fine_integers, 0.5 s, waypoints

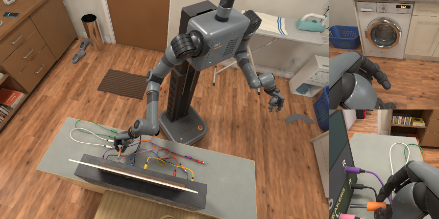R 213 -683 114, 35 -38 -86, -85 -51 -12, 1, tips 16 34 123, 24 58 124, 6 45 63, -14 43 56. L 482 239 167, 48 -30 -83, -35 -93 14, 12, tips 17 -27 123, 25 -66 125, 6 -44 75, -13 -40 67. Base. Camera 594 -684 1076, -43 31 -85, 52 85 5
21263,-68284,11392,24886,-14634,7727,95,1628,3389,12326,2447,5771,12422,560,4497,6346,-1358,4315,5650,48220,23919,16659,27606,-4390,7924,1184,1716,-2661,12324,2525,-6608,12459,560,-4381,7464,-1310,-4020,6676,0,0,0

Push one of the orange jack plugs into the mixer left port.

22144,-68802,11147,24907,-14632,7700,0,1821,4010,12132,2346,5261,12235,560,4493,6420,-1358,4215,5750,48225,23940,16681,27604,-4389,7928,1188,1673,-2602,12311,2534,-6600,12460,560,-4374,7388,-1327,-3984,6658,-2,0,3
